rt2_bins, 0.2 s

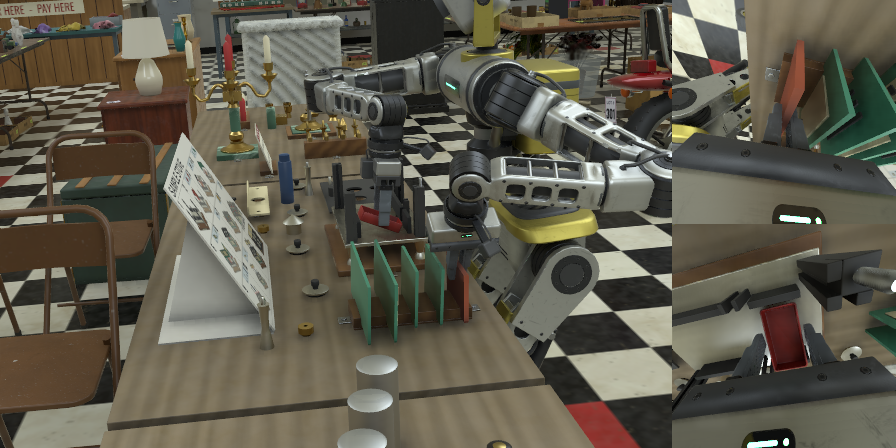R 273 66 95, 9 0 -100, 0 100 0, 54. L 189 336 72, 0 -43 -90, 100 -1 0, 8. Base. Camera 506 1596 596, -9 -94 -32, -99 11 -6

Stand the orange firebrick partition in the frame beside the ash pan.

0 128 128 129 127 126 128 130 128 128 128 128 128 128 255 128 128 128
